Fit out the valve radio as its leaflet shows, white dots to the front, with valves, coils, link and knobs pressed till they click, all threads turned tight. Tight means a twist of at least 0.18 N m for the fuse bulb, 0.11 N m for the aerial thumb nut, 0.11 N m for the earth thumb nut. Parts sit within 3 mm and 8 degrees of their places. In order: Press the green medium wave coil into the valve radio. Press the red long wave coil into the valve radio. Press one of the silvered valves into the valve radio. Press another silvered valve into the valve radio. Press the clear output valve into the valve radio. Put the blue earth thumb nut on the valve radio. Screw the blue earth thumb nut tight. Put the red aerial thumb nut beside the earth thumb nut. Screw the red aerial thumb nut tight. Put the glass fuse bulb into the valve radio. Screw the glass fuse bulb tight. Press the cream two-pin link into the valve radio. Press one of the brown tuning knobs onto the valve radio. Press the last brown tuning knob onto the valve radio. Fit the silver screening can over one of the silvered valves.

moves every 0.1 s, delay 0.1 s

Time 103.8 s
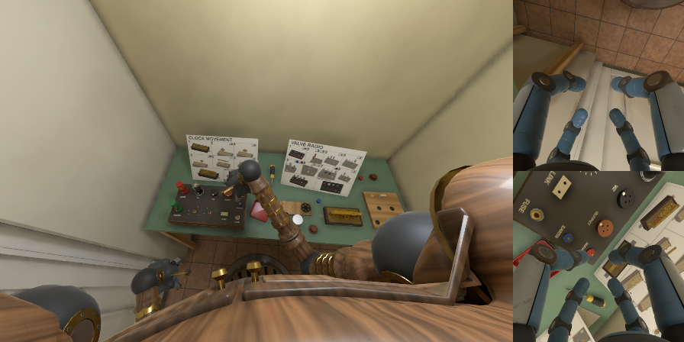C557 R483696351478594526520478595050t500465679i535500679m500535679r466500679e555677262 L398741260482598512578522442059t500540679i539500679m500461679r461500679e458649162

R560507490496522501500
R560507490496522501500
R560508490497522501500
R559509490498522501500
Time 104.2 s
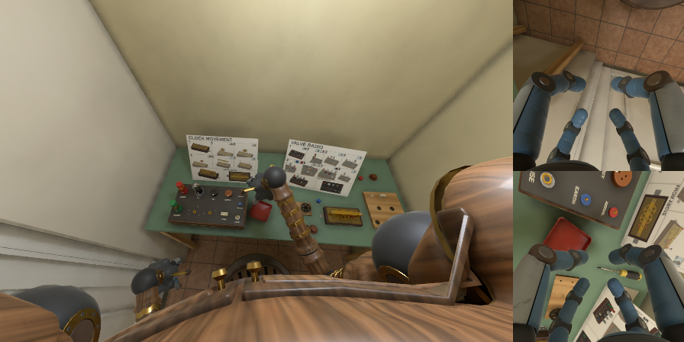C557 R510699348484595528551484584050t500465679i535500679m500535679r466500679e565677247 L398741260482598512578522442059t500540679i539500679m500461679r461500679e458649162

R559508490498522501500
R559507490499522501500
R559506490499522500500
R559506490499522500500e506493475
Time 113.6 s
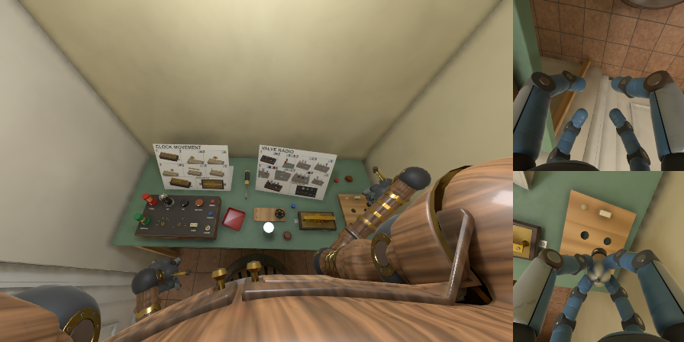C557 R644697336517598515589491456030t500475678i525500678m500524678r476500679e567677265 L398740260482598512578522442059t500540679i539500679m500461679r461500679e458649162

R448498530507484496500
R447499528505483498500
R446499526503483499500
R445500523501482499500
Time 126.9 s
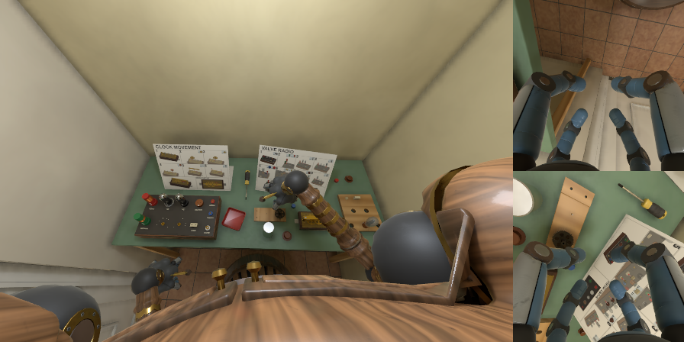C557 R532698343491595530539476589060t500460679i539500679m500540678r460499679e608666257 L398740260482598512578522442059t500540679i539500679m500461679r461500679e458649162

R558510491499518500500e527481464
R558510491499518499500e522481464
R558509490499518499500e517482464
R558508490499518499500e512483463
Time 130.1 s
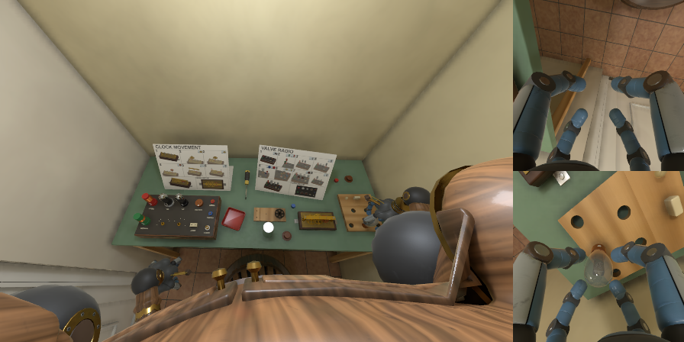C557 R653722319500600500598500519060t500460679i539500679m500540678r460499679e628644218 L397740260482598512578522442059t500540679i539500679m500461679r461500679e457649162

hold
R499499500
hold
R497499501
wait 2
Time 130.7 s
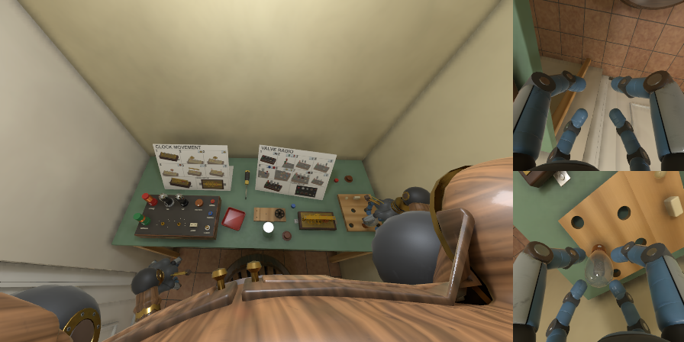C557 R652722319500600500598500519060t500460679i539500679m500540678r460499679e628644218 L397740260482598512578522442059t500540679i539500679m500461679r461500679e457649162

hold
Rt500504500i495500500m500497500r504501500
Rm500496500
Rt500504500i495500500r504500500
Rt500504500i495500500m500496500r505500500
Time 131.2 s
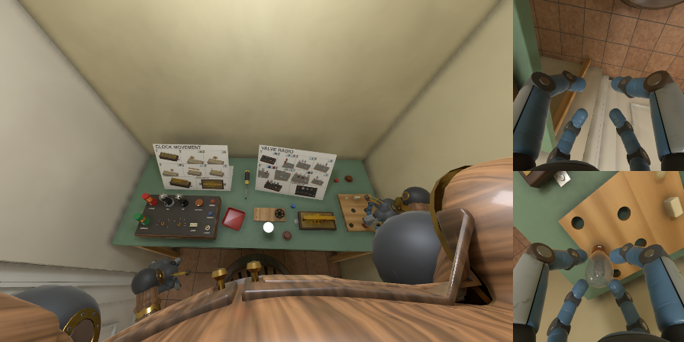C557 R652722319500600500598500519054t500464679i536500679m500537678r463500679e628644218 L398740260482598512578522442059t500540679i539500679m500461679r461500679e457649162

Rt500504500i495500500m500496500
Rt500504500i495500500m500496500r505500500
Rt500504500i495500500m500496500r505500500
Rt500504500i494500500m500496500r505500500
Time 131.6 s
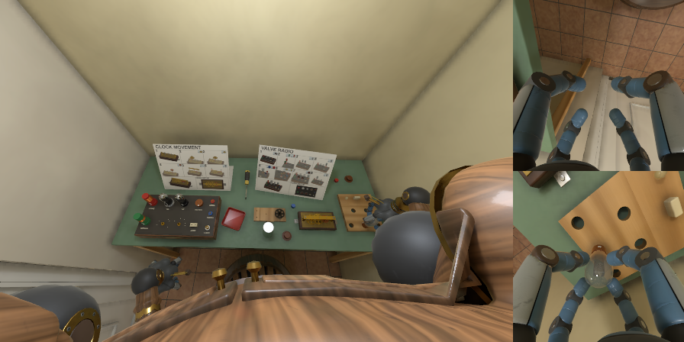C557 R652722319500600500598500519045t500468679i530500679m500533678r468500679e628644218 L398740260482598512578522442059t500540679i539500679m500461679r461500679e457649162

Rt500504500i499500499m500499500r505500500
Rt500501499i496500498m500498499r503500498
Rt500507496i486500493m500488494r512500494
Rt500511494i479500490m500481491r518500491
R499496500t500513494i478501489m500480491r520500490
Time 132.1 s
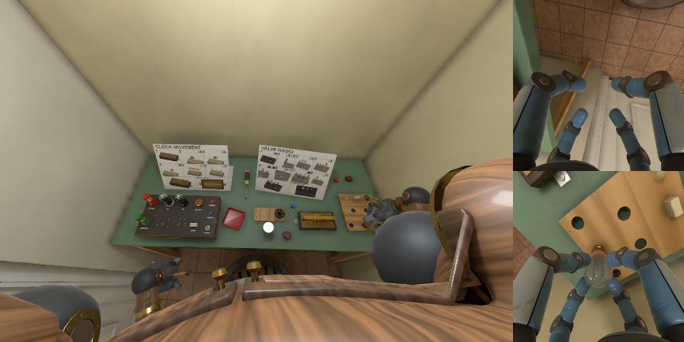C557 R652722319500600500598500519040t500471678i528499679m500531678r470500678e628644218 L398740260482598512578522442059t500540679i539500679m500461679r461500679e457649162

R499487500t500514493i477501488m500479490r522500489
R497474501500500499500t500515492i475501486m500477488r524500487e507492497
R494458504501500498500e509490497
R487451510503500496500e508493499
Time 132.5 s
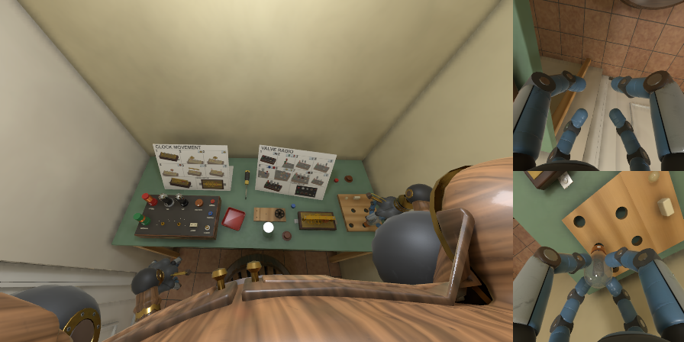C557 R651714319501600500598499519038t500472678i528499679m500530678r471500678e629643217 L397740260482598512578522442059t500540679i539500679m500461679r461500679e457649162

R476456520505499494500
R466468529507499493500
R459484535509500493500
R454497538510500493500e487518517
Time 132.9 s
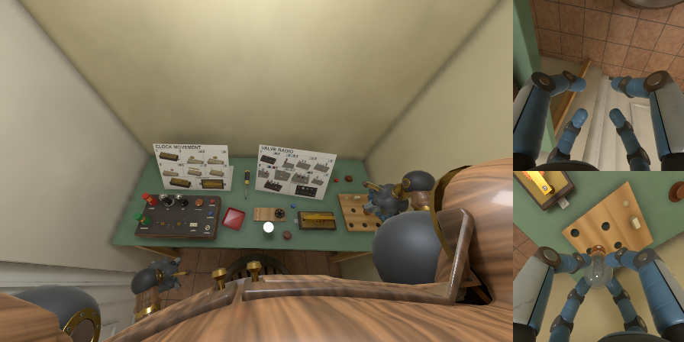C557 R641697329510599510598488519038t500472677i528499678m500530678r471500678e631642219 L397740260481598512578522442059t500540679i539500679m500461679r461500679e457649162

R451503536510500494500e485518516
R449505532510499497500e484518514
R447503527509498499500e484518514
R445500522506495501500e487515517
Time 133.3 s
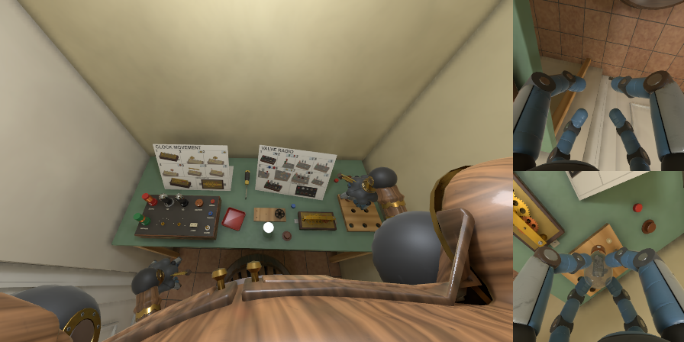C557 R620699344517596524596479517038t500472677i528499678m500530678r471500678e624651226 L398740260482598512578522442059t500540679i539500679m500461679r461500679e458649162

R444499519503491502500e491512521
R443498518501488501500e494510525
R443497516501486501500e495510527
R442496514500485501500e495509528
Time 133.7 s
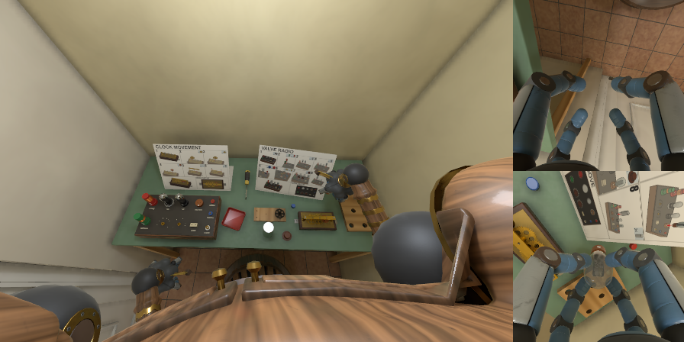C557 R595698353512595529593479530038t500472677i528499678m500530678r471500678e620657236 L398741260482598512578522442059t500540679i539500679m500461679r461500679e458649162

R443495512500484501500e494509530
R443495511500482500500e492508530
R442494510501481500500e489509531
R442493509501481500500e487509532
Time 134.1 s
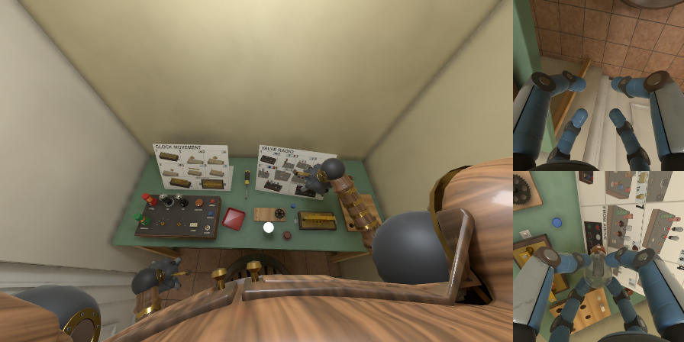C557 R570696358504595531583480553038t500472677i528499678m500530678r471500678e617661249 L398740260482598512578522442059t500540679i539500679m500461679r461500679e458649162

R443493508500481499500e484509534
R443493508501480499500e480509534
R442493507501480499500e478509532
R443493506501480499500e475508531
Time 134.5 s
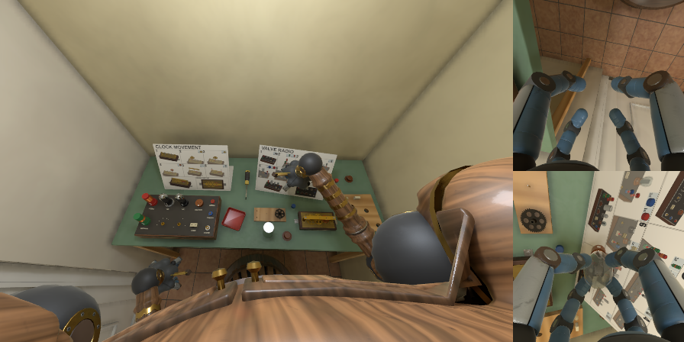C557 R544693362496595532563478574038t500472677i528499678m500530678r471500678e610665264 L398740260482598512578522442059t500540679i539500679m500461679r461500679e458649161

R445493504502480498500e474507529
R448493503502480498500e474506526
R451493503502481499500e470507521
R453493502502483499500e455513507
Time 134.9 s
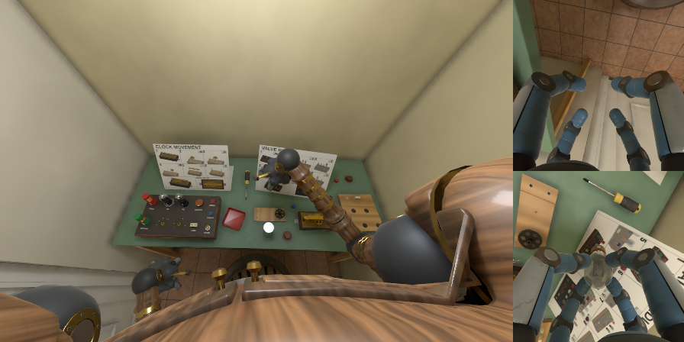C557 R520691364489595530537475590038t500472677i528499678m500530678r471500678e598668277 L398741259482598512578522442059t500540679i539500679m500461679r461500679e458649161

R464494501502487499500e454514496
R480496499502493500500t500514493i475502487m499477488r524499488e471508494
R491498499502497500500e485504495
R494498500502497500500e485504494
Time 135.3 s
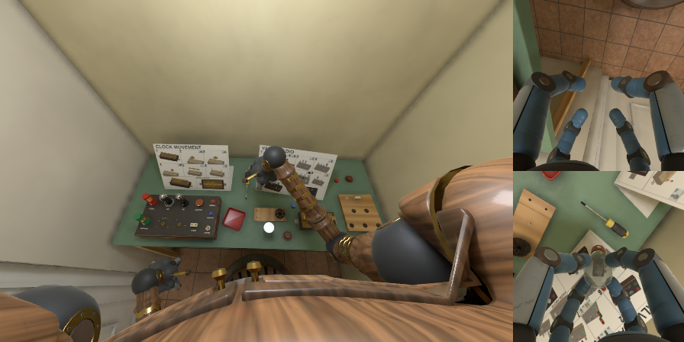C557 R507689364486594530521474594038t500472678i528500679m500530678r471500678e581673278 L398741259482598512578522442059t500540679i539500679m500461679r461500679e459649161

R493497500501497500500e480504492
R493498499501497500500e476505490
R491498499501497500500e462507481
R492498500501498500500e445506472
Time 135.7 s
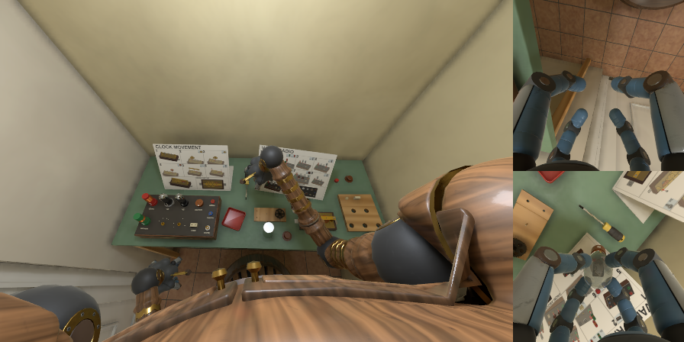C557 R504688365484594530516472595038t500472678i528500678m499530678r471500678e572675275 L398740259482598512578522442059t500540679i539500679m500461679r461500679e458649161

R492498498501498499500e439502471
R492498498501497499500e452500480
R492499497500497499500e466498487
R494498500501498499500e475497493
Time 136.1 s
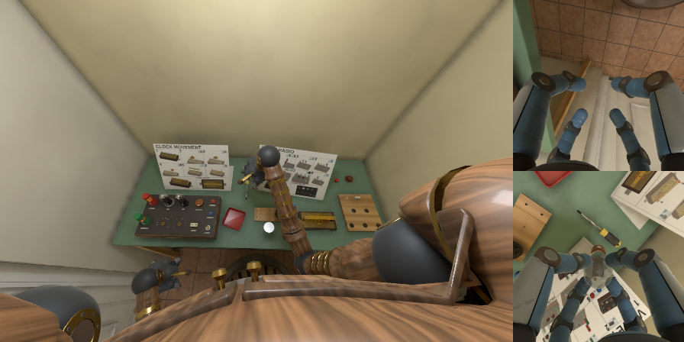C557 R500688365483594530512472595038t500472678i527500678m499530678r471500678e550677264 L398740260482598512578522442059t500540679i539500679m500461679r461500679e459649162

R493498500501498499500e482497495
R493498499501497499500e487498498
R485497498501494499500e482497498
R465494497502487498500
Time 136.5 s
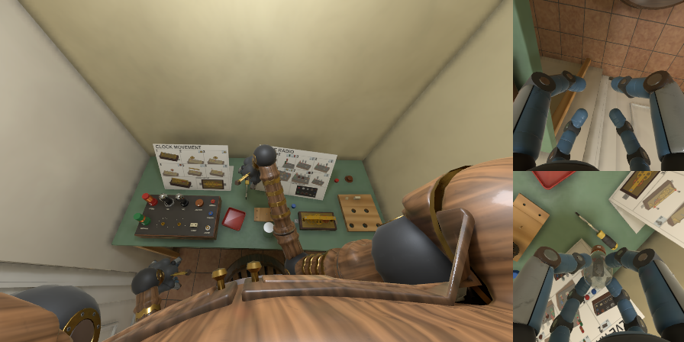C557 R496687365483594530507471595038t500472678i527500678m499530678r471500678e541676261 L398741260482598512578522442059t500540679i539500679m500461679r461500679e458649161

R449491496502482498500
R443490494502480497500
R443489491502480496500e458485500
R444488488500481495500e455482501
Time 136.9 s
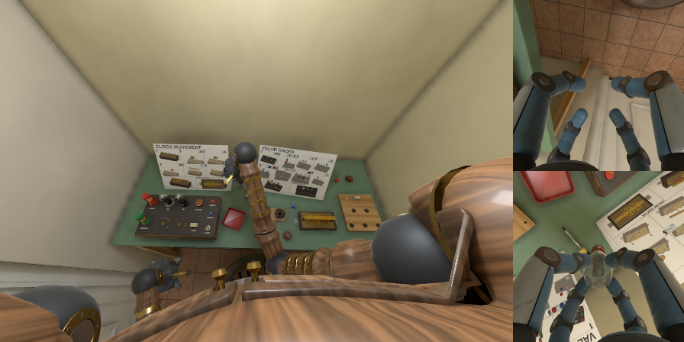C557 R474684363479594526480469593038t500472678i527500678m499530678r471500678e524671261 L398741260482598512578522442059t500540679i539500679m500461679r461500679e459649162

R445488485497482494500m501477488r524500487e454479504
R446488483495482492500e454475507
R447489480493482491500e455473509
R447492478492483490500e457471509
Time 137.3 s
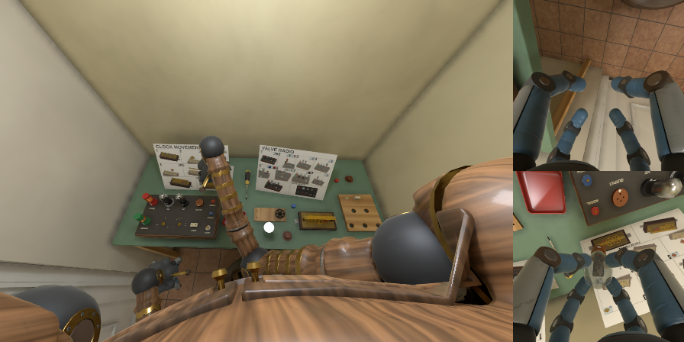C557 R450679356484598515451479585038t500472678i528500679m500530678r471500678e504662263 L398741260482598512578522442059t500540679i539500679m500461679r461500679e459649162

R448498478493485490500e459470505
R450508479494486491500e467473502
R459519481495487493500e479482503
R475527488497490496500
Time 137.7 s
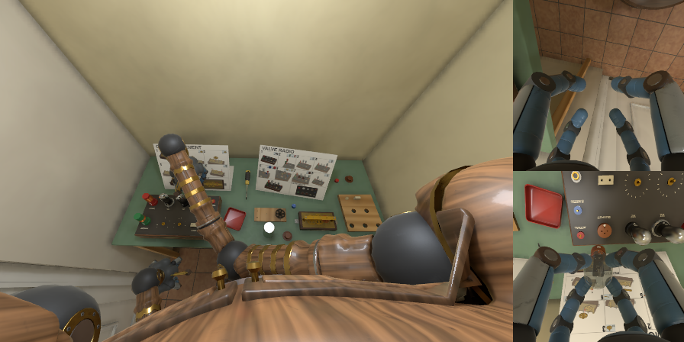C557 R428681346498600502431497572038t500472678i528500679m500530678r471500678e487650265 L399741260482598512578522442059t500540679i539500679m500461679r461500679e459649161

R489529494499493499500
R498521498
R501512499
R502506499
